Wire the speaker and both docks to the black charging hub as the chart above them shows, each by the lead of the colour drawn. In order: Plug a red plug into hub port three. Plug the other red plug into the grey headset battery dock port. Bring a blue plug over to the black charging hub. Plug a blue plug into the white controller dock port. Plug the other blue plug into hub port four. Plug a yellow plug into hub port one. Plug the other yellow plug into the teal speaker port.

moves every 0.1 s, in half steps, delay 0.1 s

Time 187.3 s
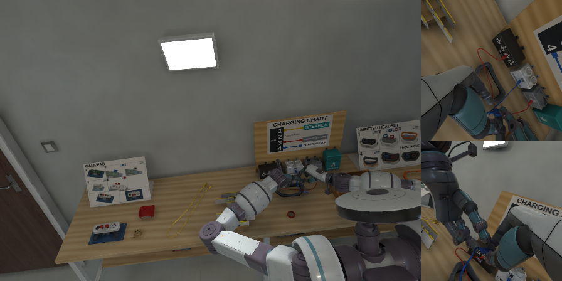C535 R597802559453576544457436564000t521546653i525570655m509556579e737765469 L587800554587537533549425455017t521468653i523415655m509446593e467781452

L517510511512506508500t500495499i500505499m500500499
L514508509t500502500i500499500m500500501
L511508504
Lt500503501
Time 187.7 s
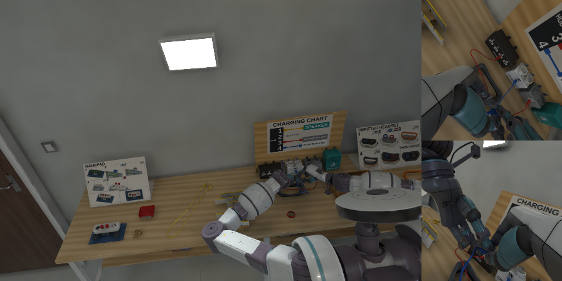C535 R597802559453576544457436564000t521546653i525570655m509556579e737765469 L590802556586539532551431449012t522465653i523419654m509446592e469782454

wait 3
Lt500498500
Lt500495500i500503500
hold
Lt500495500i500503500
L500500502t500495500i500503501
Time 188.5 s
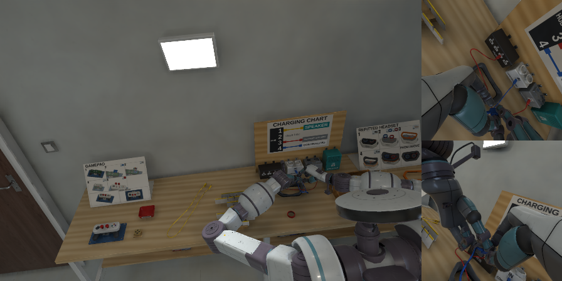C535 R597802559452576544457436564000t521546653i525570655m509556579e737765469 L590802556586539533551431449010t522463653i523420654m509446593e470783454

Lt499495500i500503501
Lt500494499i501505500
Lt500493499i501507499
Li500504500
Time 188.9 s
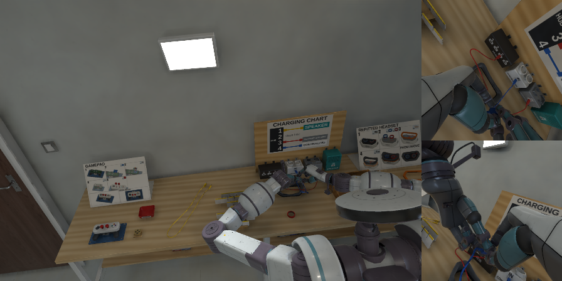C535 R597802559452576544457436564000t521546653i525569655m509556579e737765469 L590802556586539533551431449005t521460654i524423655m509446593e470783454

Li500505499
Lt501487496i502512496m500500497
Lt502479492i503520492m500501496
Lt503477492i504521492
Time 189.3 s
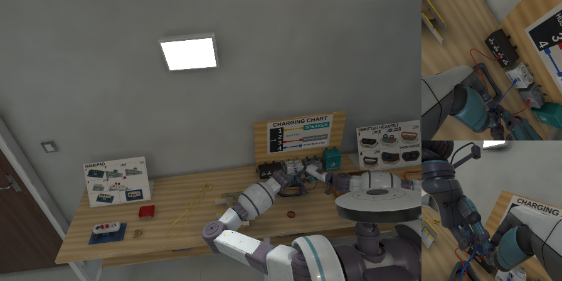C535 R597802559452576544457436564000t521546653i525569655m509556579e737765469 L590802556586539533551431449003t521459654i524426655m509446592e470783454

Lt503477492i504521492m500500496
Lm500500496
Lt502477492m500500496
Lm500500496
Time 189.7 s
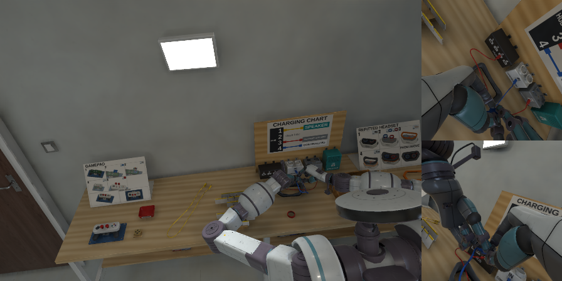C535 R597802559452576544457436564000t521546653i525569655m509556579e737765469 L590802556586539532551431449001t521458653i525426655m509446587e470783454

hold
Lm500500496
hold
Lt503477492m500499497
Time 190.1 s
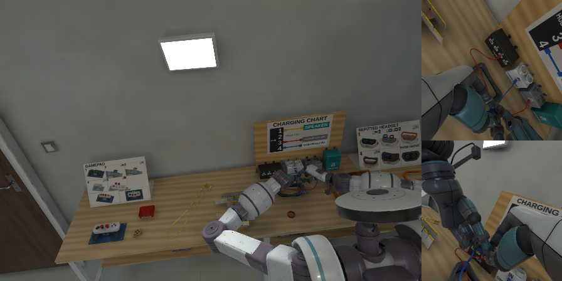C535 R597802559452576544457436564000t521546653i525569655m509556579e737765469 L590802556586539533551431449001t521458653i525426655m509446583e470783454

hold
hold
Lm500499498
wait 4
Rt504515495 Lt502487496i501512496
Lt500499500i500501500
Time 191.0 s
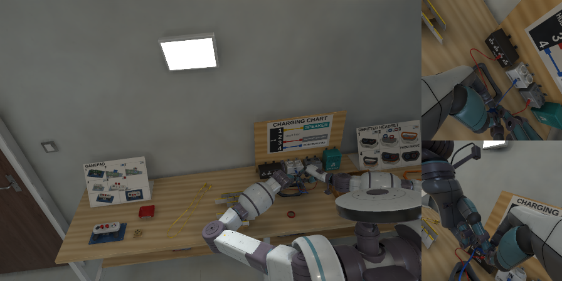C535 R597802559452576544457436564000t521546653i525569655m509556579e737765469 L590802556586539533551431449002t521458653i525426655m509444578e470783454

Lt500501500i500499500
hold
Lt500501500i500500499
Li500499500
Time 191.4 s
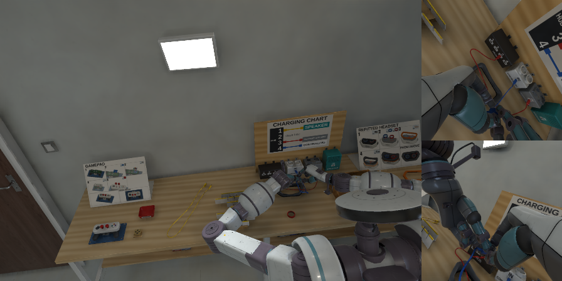C535 R597802559452576544457436564000t521546653i525569655m509556579e737765469 L590802556586539533551431449005t521460653i525424655m509444578e470783454

Lt500504500i500496500
Lt500507500i499493500m500501506
Lt500508500i499495500m500501507
Lt500507500i499498500m500499509
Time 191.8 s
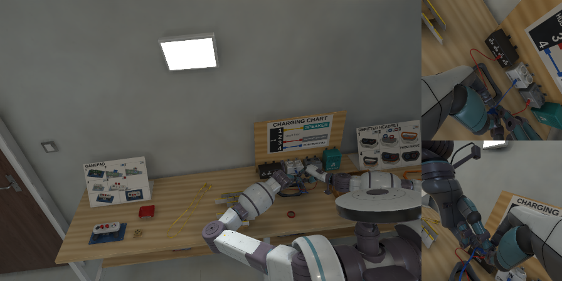C535 R597802559452576544457436564000t521546653i525570655m509556579e737765469 L590802556586539533551431449009t521462653i524421655m509445579e470783454

R498500500 Lm500500508
Lm500500507
Lt500502500
hold
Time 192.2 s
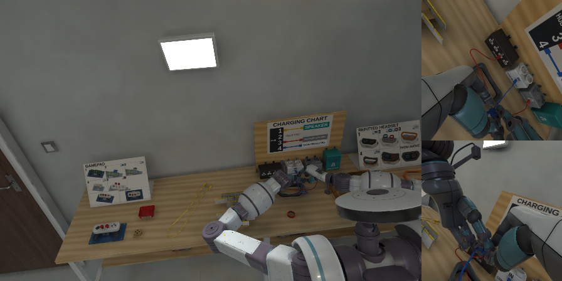C535 R597802559452576544457436564000t521546653i525570655m509556579e737765469 L590802556586539533551431449014t521467653i523418655m509445590e470783454

Lm500500501
L502502498t500501500
hold
L502502500t500501501
Lt500501501
hold
Lt500501501
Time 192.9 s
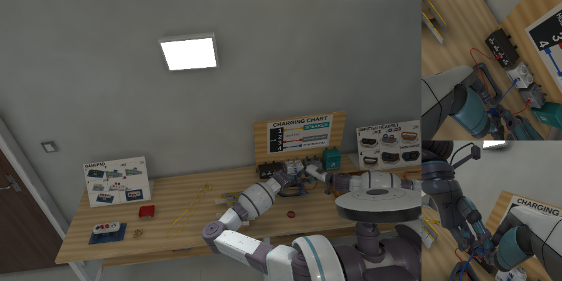C535 R597802559452576544457436564000t521546653i525569655m509556579e737765469 L590802556586539533551431449014t522466653i523418655m509445592e470783454

Lt500498500i500503500
Lt499495500i500505500
Lt499495500i500505500
Lt499495500i500505500
Lt500494500i501505500
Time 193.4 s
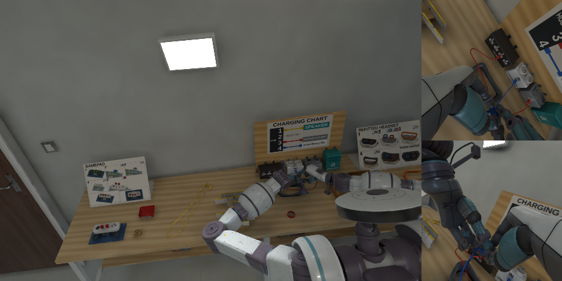C535 R597802559452576544457436564000t521546653i525569655m509556579e737765469 L590802556586539532551431449008t521463654i523423655m509445592e470783454

Lt500494500i500501500
Lt500493499
Lt500491499
Lt500491499
hold
Lt500494498i501505499
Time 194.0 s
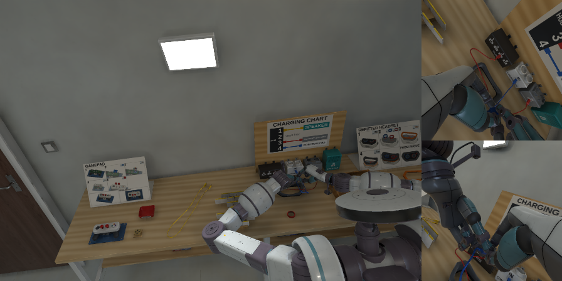C535 R597802559452576544457436564000t521546653i525569655m509556579e737765469 L590802556586539532550431449004t522458655i523423655m509445593e470783454

Lt501486495i502513496m500500498
Lt502478492i504521493m500501496
Lt502475491i504523492
Lm500500496
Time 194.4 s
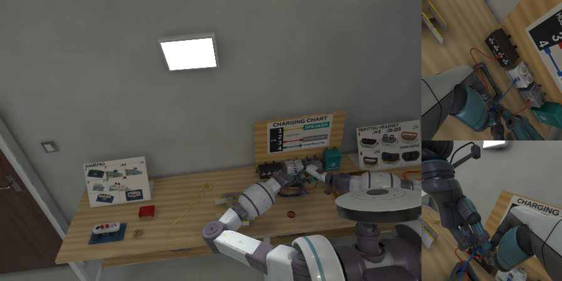C535 R597802559452576544457436564000t521546653i525569655m509556579e737765469 L590802556586539532550430449001t522457654i524425655m509446590e470783454

Lm500500496
Lm500500496
Lm500500496
hold
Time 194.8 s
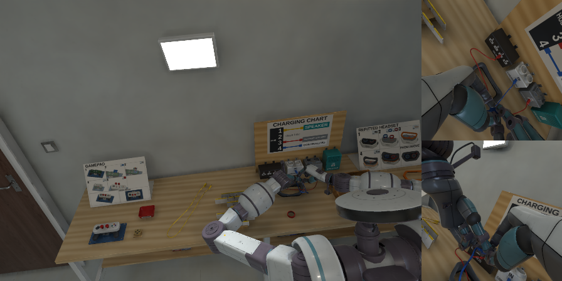C535 R597802559452576544457436564000t521546653i525569655m509556579e737765469 L590802556586539532550430449001t522457654i524425655m509446585e470783454

Lm500500496
hold
Lm500500497
Lm500499498
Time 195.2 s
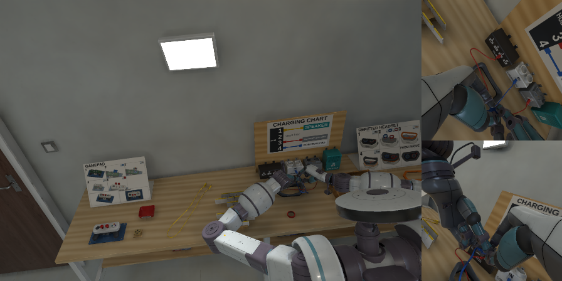C535 R597802559452576544457436564000t521546653i525569655m509556579e737765469 L590802556586539532550430449001t522457654i524425655m509446581e470783454

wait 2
Rt503508498i501492498
Rt500501500i500499500
Rt500499500i500501500
hold
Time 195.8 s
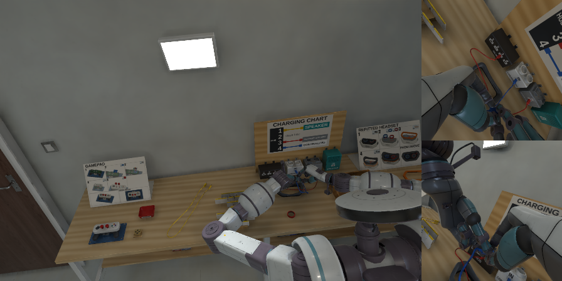C535 R597802559452576544457436564000t520544654i525570656m509556579e737765469 L590802556586539532551430449001t521457654i524425655m509445579e470783454

Rt501500499i500501499
Ri500502500
Rt501497499i499505500 Lt505476492m500499499
Rt502494500i499508500m500499506
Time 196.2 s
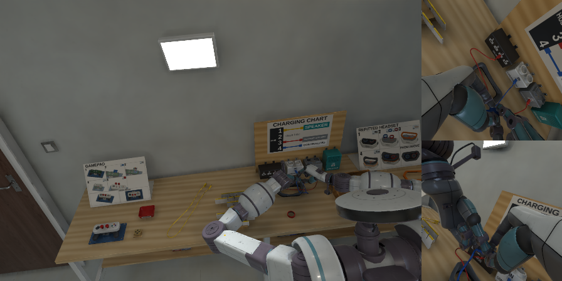C535 R597802559452576544457436564001t520542653i525572655m509556579e737765469 L590802556586539533551431449001t519456653i524425655m509445579e470783454

Rt502493500i499506500m500498509
Rt502494500i499504500m500498509
Rt501497500m499500507
Rt500501500m500500503 Lt507477492
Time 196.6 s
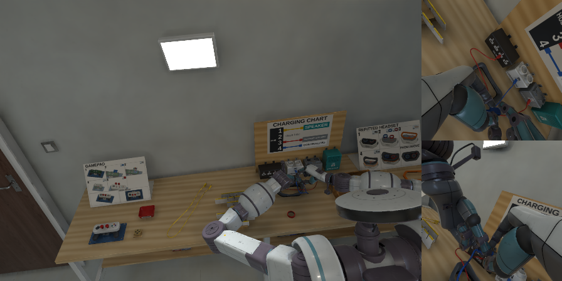C535 R597802559452576544457436564011t522535653i524578655m509553588e737765469 L590802556586539533551431449001t520456653i524425655m509444578e470783454

R504498501t500503500m500500503
R513492505m500501503
R524484509
R535476513t499501500
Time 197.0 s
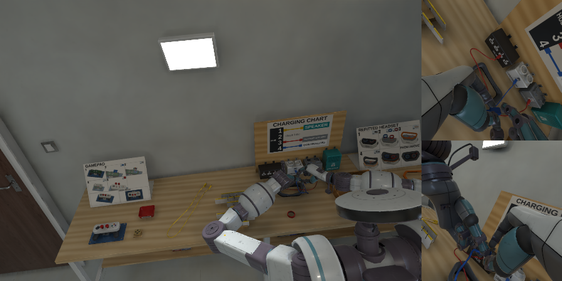C535 R599801559452576544457436564009t522537653i524579655m509554592e738764469 L590802556586539533551431449001t521456654i524425655m509444578e470783454

R537474513
R531480510e518470490
R520486508
R509494504
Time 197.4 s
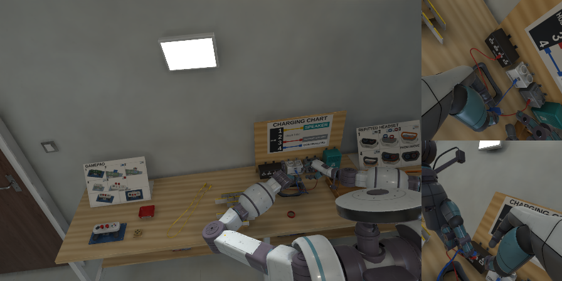C535 R606796562452576544457436564009t521537653i524579655m509555593e742759466 L590802556586539533551431449001t521456654i524425655m509444578e470783454

hold
hold
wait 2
Re499526494
Re499546488
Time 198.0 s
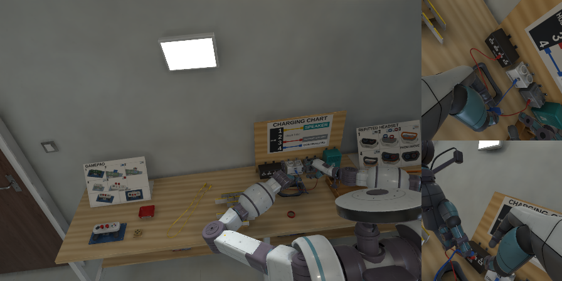C535 R606795562452576544457436564009t521537653i524579655m509555593e743758466 L590802556586539533551431449001t521456654i524425655m509444578e470783454

Re498546488
Re498544488 Lt507477492
Re496546489
Re493548487
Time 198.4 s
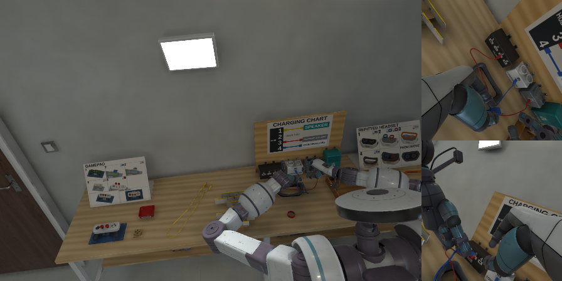C535 R606795562453576544457437564009t521537653i524579655m509555593e742767464 L590802556586539533551431449001t521456654i524425655m509444578e470783454

Re493548487
Re491548488
Re489552486
R502498502e486552484
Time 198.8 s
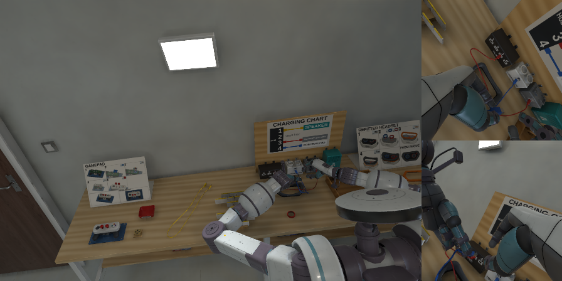C535 R606796562452577543457437564009t521537653i524579655m509555593e741776461 L590803556586539533551431449002t523456654i524425655m509444578e470783454

Re485554485
Re483554485
Re481556486
Re481546488
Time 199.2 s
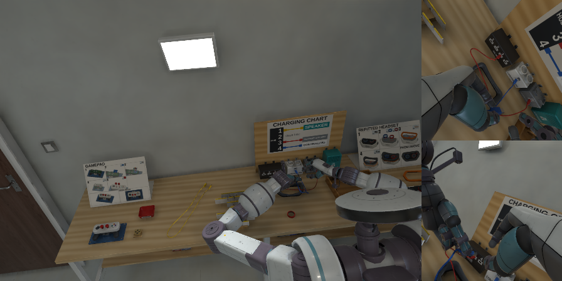C535 R606796562452576543457437564009t521537653i524579655m509555593e738787458 L590802556586539533551431449002t523456654i524425655m509444578e470783454

hold
hold
hold
hold
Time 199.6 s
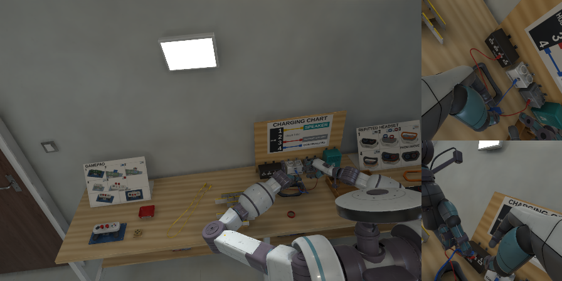C535 R606795562452576544457436564009t521537653i524579655m509555593e736793456 L590802556586539533551431449002t523456654i524425655m509444578e470783454

hold
R513482503502498500500 L499504506501494506500
R528458506502496498500 L497510513502488512500
R545434511503494497500 L496514519504480518500
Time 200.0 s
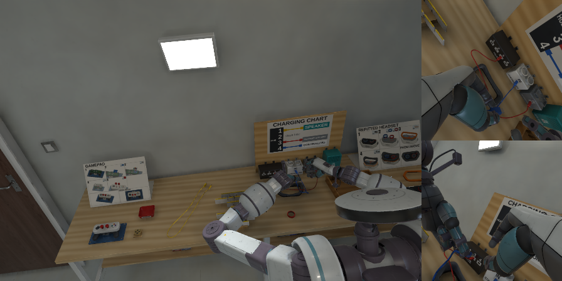C535 R608793563452576544456436563009t521537653i524579655m509555593e736792456 L590803557584541535554432450002t523456654i524425655m509444578e470783455

R556418515503492495500 L495520526503474524500
R561410516503492495500 L494520530503472526500e543498540
R561416516503492495500 L494520532505470525500
R565450517503492495500 L494522530505470525500e561526536
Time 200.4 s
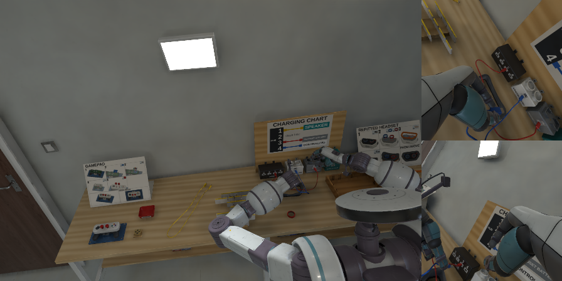C535 R620776566453576544451436559009t521537653i524579655m509555593e745774457 L587808563569553550573444460002t523456654i524425655m509444578e477783461

R572488520503492497500 L496524529503470526500e576552529
R576528521503492497500 L496524529503470526500e579552524
R576550521503492497500 L498522531505472525500e571528528
R565554517503492497500 L498524529505472525500e567510535
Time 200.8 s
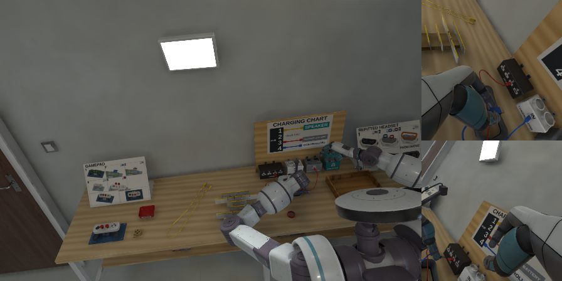C535 R635775570452576544446435554009t521538653i524579655m509555593e753761452 L585813570546562564588459476002t523456654i524425655m509444578e491791467

R550546514 L496524531505470525500e567502537
R528526508502496498500 L495522534505468525500e578516531
R511510504 L497524533506470527500e590536518
R500502500500500500500 L496526531506470527500e596546510
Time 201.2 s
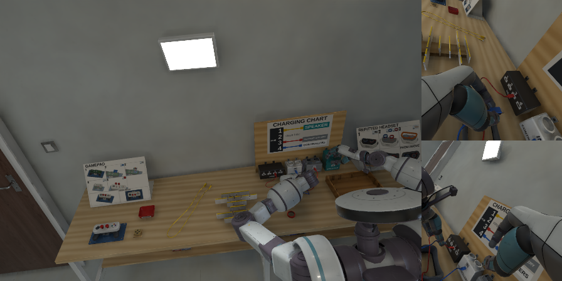C535 R645783573452576543443435551009t521538653i524579655m509555593e755764448 L583818577520566573597477494002t523456654i524425655m509444578e505793474

L496526531505470525500e598544508
L497524525505474522500e581528507
L498518521504480518500
L499508513502488512500
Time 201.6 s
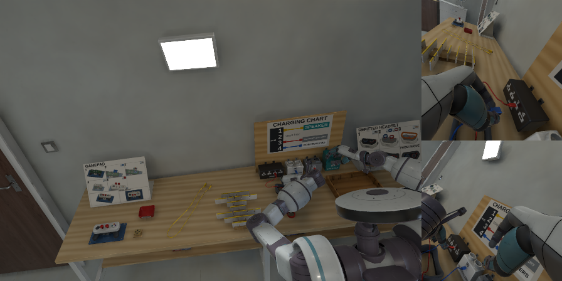C535 R644783573452576543443435551009t521538653i524579655m509555593e755764448 L580823584495565576599493513002t523456654i524425655m509444578e523802476

hold
hold
hold
L501506512500502502500
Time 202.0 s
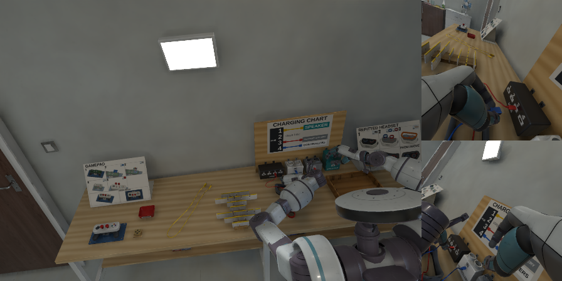C535 R644783573452576543443435551009t521538653i524579655m509555593e755764448 L580824585490565576599497516002t523456654i524425655m509444578e528801477

L500512527501504506500
L501518543502508510500
L500522549502510512500
L497522544502508510500e515488511
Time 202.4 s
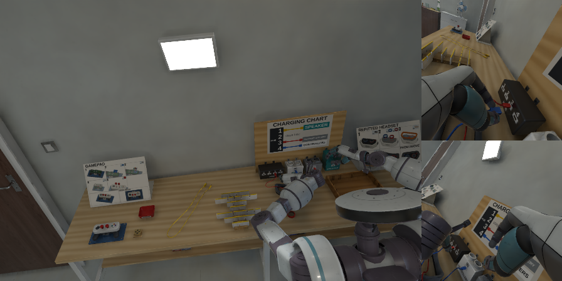C535 R644783573452576543443435551009t521538653i524579655m509555593e755764448 L580827592489564577599502512002t523456654i524425655m509444578e530800478

L494518532502506508500
L496512519
L498508509
hold
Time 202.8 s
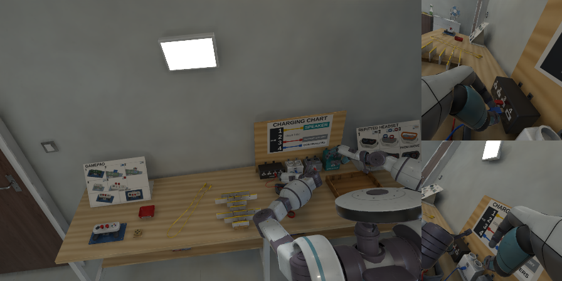C535 R644783573452576543443435551009t521538653i524579655m509555593e755764448 L579830598489563577599507509002t523456654i524425655m509444578e532798480

hold
hold
L500502502
L499504506t503477492
L502504510
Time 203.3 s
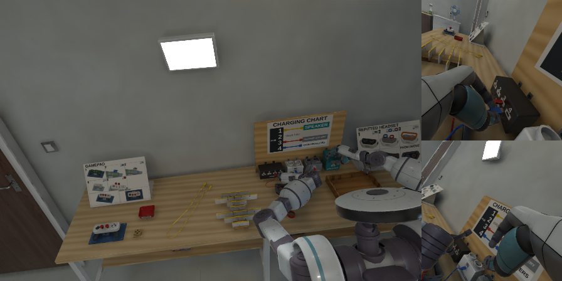C535 R644783573452576543443435551009t521538653i524579655m509555593e755764448 L579831598489562577599506509002t523456654i524425655m509444578e532799480

L502504510
L502504508498500500500
L500504508
L500504510
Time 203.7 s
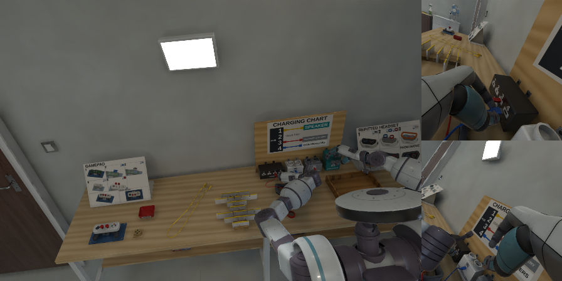C535 R644783573452576543443435551009t521538653i524579655m509555593e755764448 L580832600489563577599507509002t522456654i524425655m509444578e534798480

L500506510500502502500
L502504508
L499504504
L498504502
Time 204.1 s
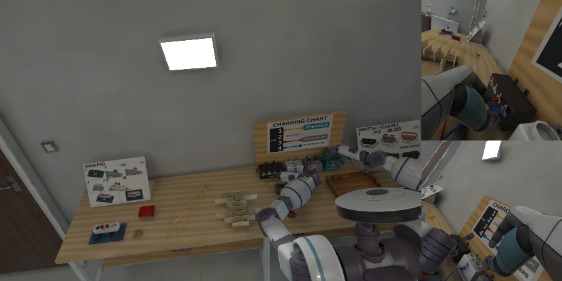C535 R644783573452576543443435551009t521538653i524579655m509555593e755764448 L580833602489563577599508508002t522456654i524425655m509444578e536798481

L497504503
L497504503
L497504503
L497504505
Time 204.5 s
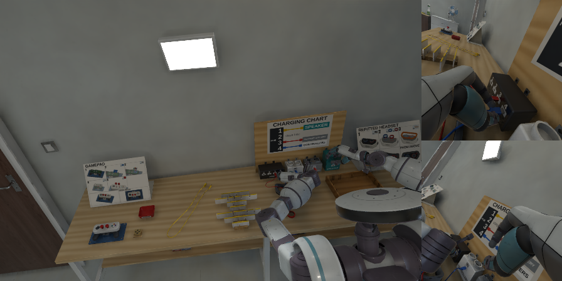C535 R644783573452576543443435551009t521538653i524579655m509555593e755764448 L579834602489563577599508508002t522456654i524425655m509444578e536798480

L500500500
Lt506477492i503522491
hold
hold
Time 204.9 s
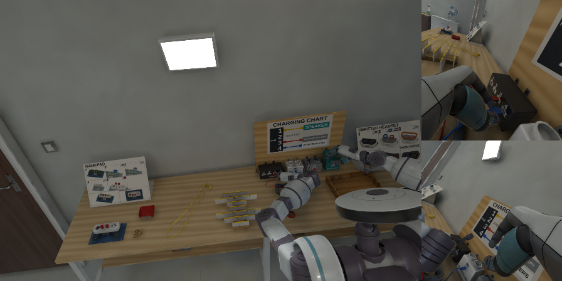C535 R644783573452576543443435551009t521538653i524579655m509555593e755764448 L579834602489563577599507508002t522456654i524425655m509444578e536798480

hold
hold
hold
L502500500
hold
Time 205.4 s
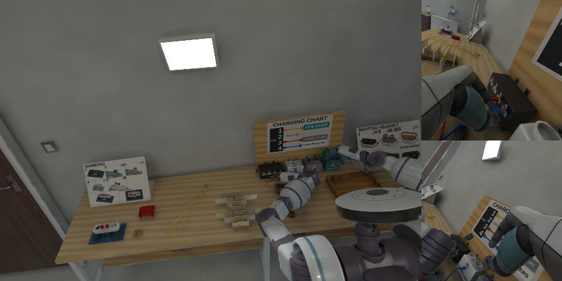C535 R644783573452576543443435551009t521538653i524579655m509555593e755764448 L579834602489563577599507508002t522456654i524425655m509444578e536798480

L502500502
L501500504
L501498506
L500500508500500498500
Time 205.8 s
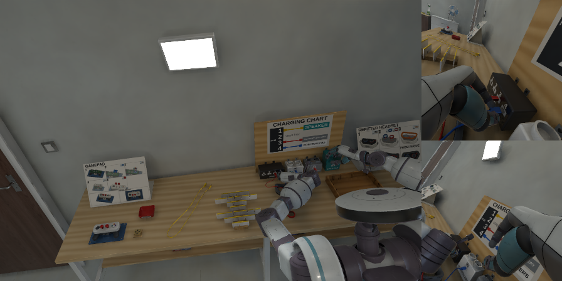C535 R644783573452576543443435551009t521538653i524579655m509555593e755764448 L579833602489563577599508508002t523456654i524425655m509444578e536798480

L500500510
hold
hold
hold
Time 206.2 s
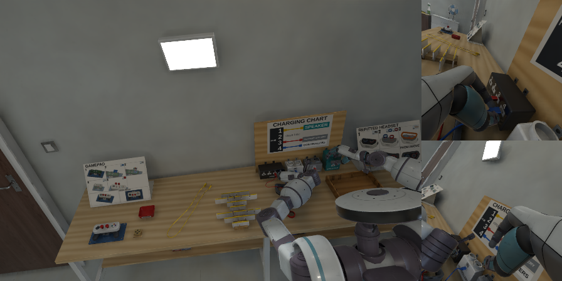C535 R644783572452576543443435551009t521538653i524579655m509555593e755764448 L580833603490563577599507508002t522456654i524425655m509444578e537798481

L500504508500498498500
L500504510
L499502513
L499502515502498498500
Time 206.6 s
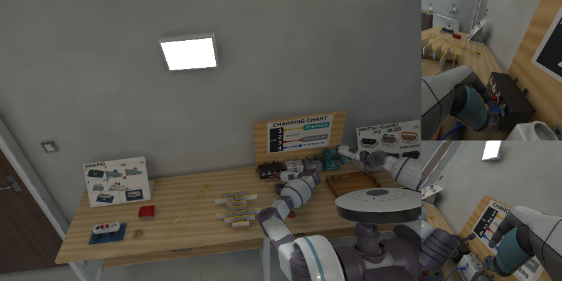C535 R644783572452576543443435551009t521538653i524579655m509555593e755764448 L580833603489563577599506509002t522456654i524425655m509444578e538798481

L499502516
L499504516
L498504519
Lt503477492i504522493
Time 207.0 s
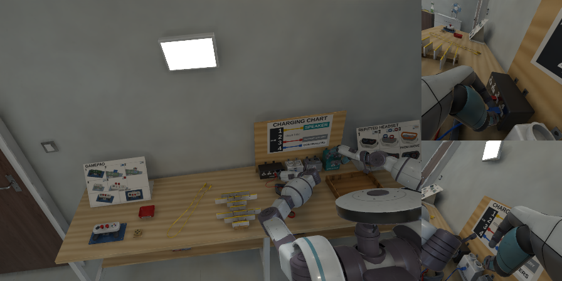C535 R644783572452576543443435551009t521538653i524579655m509555593e755764448 L580833604489563577599505510001t521456653i524425655m509444578e539798481

hold
hold
hold
L499504506
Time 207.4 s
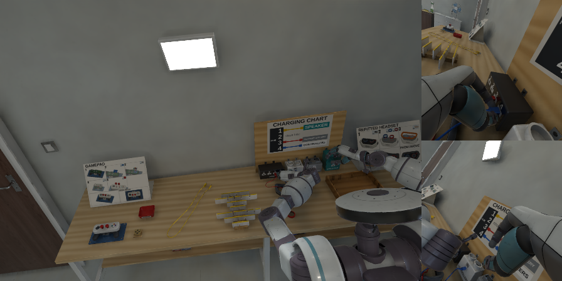C535 R644783572452576543443435551009t521538653i524579655m509555593e755764448 L580833605489563577599505510000t519455653i524424655m509444578e540797481

L498504502500502502500
L500504498498504502500
L499504494498504502500
hold
